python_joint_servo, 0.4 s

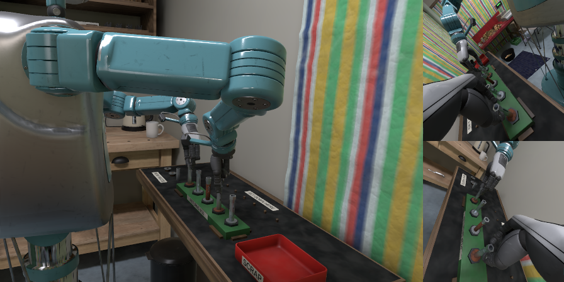R joints 95 37 -114 114 54 -38 44, 431 -66 114, -1 -1 -100, 62 79 -1, 13, tips 15 27 124, 15 66 125, 7 44 74. L joints 52 45 -54 99 90 -72 -50, 432 159 114, 0 0 -100, 1 100 0, 13, tips 15 -28 125, 15 -67 126, 6 -44 73. Torso joints 380. Base. Camera 37 -815 422, 43 88 -21, 90 -43 4
right.servo_j([1.651, 0.647, -1.994, 1.994, 0.935, -0.662, 0.760])
right.gripper.move(0.013)
right.move_thumb(0.015, 0.027, 0.124)
right.move_index(0.015, 0.066, 0.125)
right.move_middle(0.007, 0.044, 0.074)
left.servo_j([0.904, 0.780, -0.941, 1.733, 1.568, -1.259, -0.865])
left.gripper.move(0.013)
left.move_thumb(0.015, -0.028, 0.125)
left.move_index(0.015, -0.067, 0.126)
left.move_middle(0.006, -0.044, 0.073)
torso.move(0.380)
base.move(0.000, 0.000, 0.000)

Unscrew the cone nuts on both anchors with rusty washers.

right.servo_j([1.463, 0.514, -1.799, 2.092, 0.611, -1.388, 1.638])
right.move_index(0.015, 0.067, 0.125)
left.servo_j([1.086, 0.549, -1.047, 1.378, 1.718, -1.717, -1.616])
left.gripper.move(0.012)
left.move_thumb(0.015, -0.027, 0.125)
left.move_index(0.015, -0.066, 0.126)
left.move_middle(0.006, -0.044, 0.074)
torso.move(0.379)
